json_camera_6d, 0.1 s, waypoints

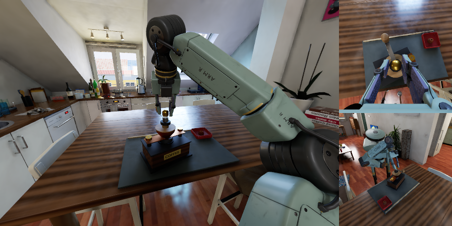R -17 -13 440, -4 67 74, 100 -3 8, 31. Base. Head 13 19. Camera 352, 0 -95 -32
{"arm": {"position": [-0.017, -0.013, 0.440], "rotation": [-0.079, -0.739, 0.669, 0.996, -0.031, 0.083], "gripper": 0.031}, "base": [0.000, 0.000, 0.000], "head": [0.226, 0.331]}

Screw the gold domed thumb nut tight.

{"arm": {"position": [-0.015, -0.014, 0.440], "rotation": [-0.565, -0.671, 0.480, 0.766, -0.211, 0.607], "gripper": 0.036}, "base": [0.000, 0.000, 0.000], "head": [0.218, 0.332]}
